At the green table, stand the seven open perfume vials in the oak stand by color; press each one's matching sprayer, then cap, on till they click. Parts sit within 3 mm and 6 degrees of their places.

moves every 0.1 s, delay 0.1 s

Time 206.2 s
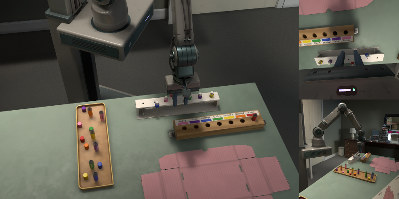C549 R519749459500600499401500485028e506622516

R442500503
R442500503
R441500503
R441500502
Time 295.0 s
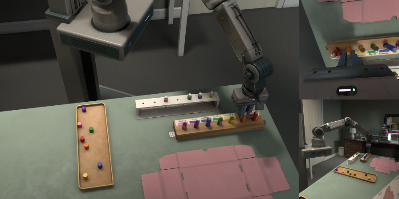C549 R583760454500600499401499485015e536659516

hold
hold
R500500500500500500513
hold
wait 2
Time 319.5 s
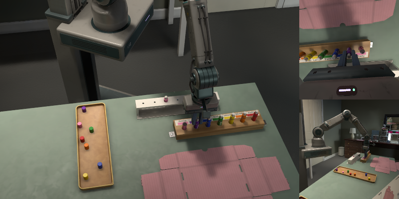C549 R540760446499600500401499485015e520641508

hold
R500500500500500500513
hold
hold
hold
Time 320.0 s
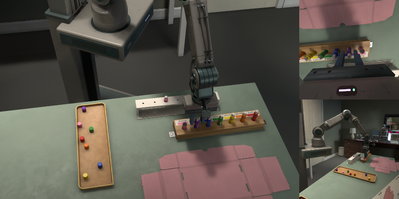C549 R540760446499600500401499485028e520641508

R500498500
R499489501
R497477503
R491467509
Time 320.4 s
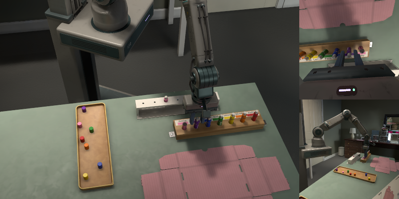C549 R539757446499600500401499485028e519638510

R484463516e487469522
R475470525
R469481532
R464492535500500500500
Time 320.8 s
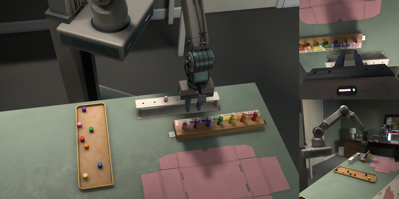C549 R532745454499600499401499485028e513626519

R463499536
R464507535
R468514532
R477520522501500500500
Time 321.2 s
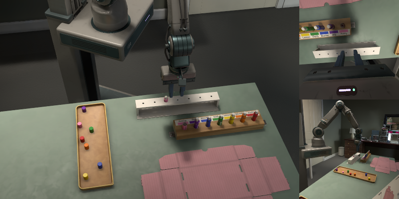C549 R516746469500600499401500485028e505617523

R487521512
R495515505
R499506502
hold
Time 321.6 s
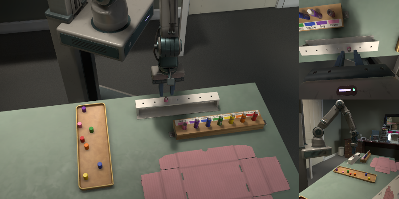C549 R513752473500600500401500485028e505619520

hold
hold
R500513500
R500524500
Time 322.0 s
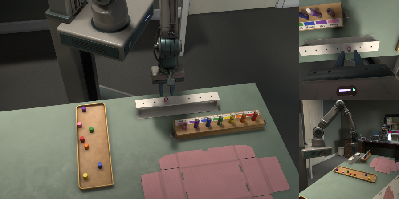C549 R513753473500600500401500485028e505619519

R500525500
R500515499
R500506501
R500502500
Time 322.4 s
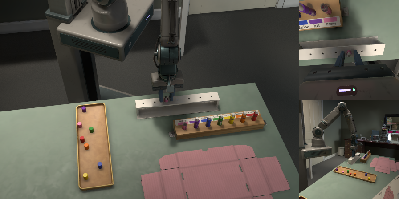C549 R512760473500600500401500485028e507624514

hold
R500500500500500500472
hold
hold
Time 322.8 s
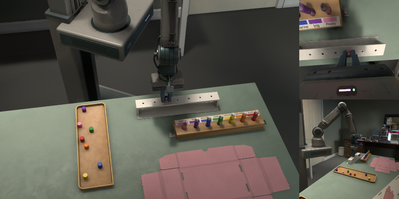C549 R513760473500600500401500485015e507624514

hold
R500498500
R500489500
R500477500
R500464499
R502457497
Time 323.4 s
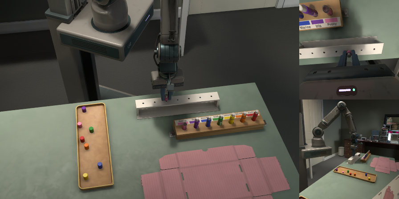C549 R513752473500600500401500485015e505619520

R509463485
R517475471
R523489460e515515489
R525496456e518521482
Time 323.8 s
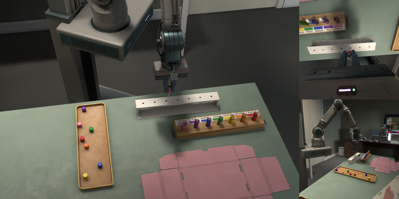C549 R517741465500600500401500485015e505618522

R525501456e518525478
R523504458
R518510467
R512513479
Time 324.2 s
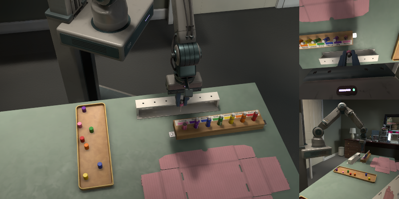C549 R527742448499600500401499485015e512628514

R506510491
hold
R500500500
hold
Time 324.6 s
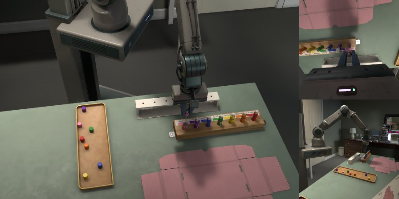C549 R529745445500600500401500485015e513631511

hold
R500502500
R500504500
R499509499
R499513499
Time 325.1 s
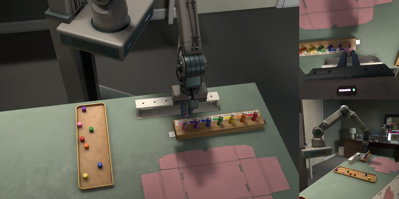C549 R529746444500600500401500485015e513632511

R499518500
R500521501
R501520501
R501516500
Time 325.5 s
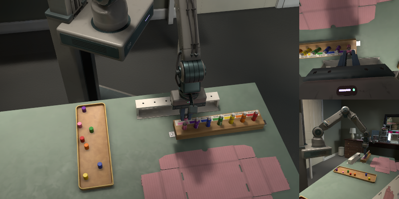C549 R529754444500600500401500485015e515636508

R500510500
R499508500
R499506501
R499507501
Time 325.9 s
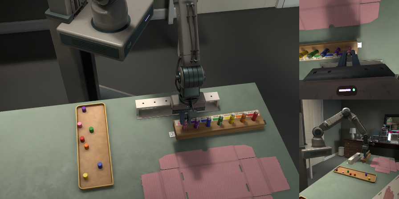C549 R529758444500600500401500485015e515637506

hold
hold
hold
R500501500500500500513
